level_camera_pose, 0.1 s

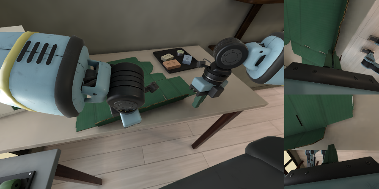R 217 356 267, -11 99 -11, 94 14 32, 0. L -55 344 213, -12 95 30, 34 32 -88, 2. Base. Head -17 48. Camera 393, 0 74 67, 100 0 0
R554589317489599489594514532000 L486586303488595530534532412002 B500500500 E500500

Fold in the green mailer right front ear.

L486587303489595529534531411000 E500499
